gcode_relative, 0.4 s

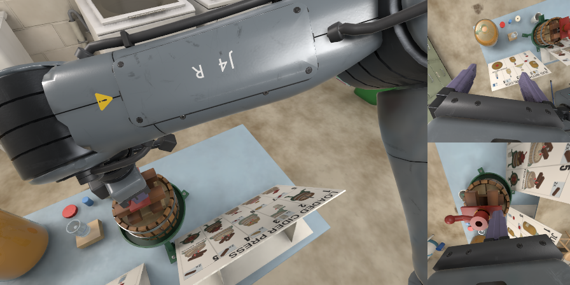R 436 25 318, 1 0 -100, -99 -16 -1, 0. L 434 442 563, 18 -11 -98, -48 -88 1, 94. Base. Head -29 53. Camera 225 -36 705, 53 -29 -80, -48 -88 0

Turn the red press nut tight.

T1 G91 G1 X45.5 Y45.5 Z-1.1 A0.0 B0.0 C0.0 S1.2
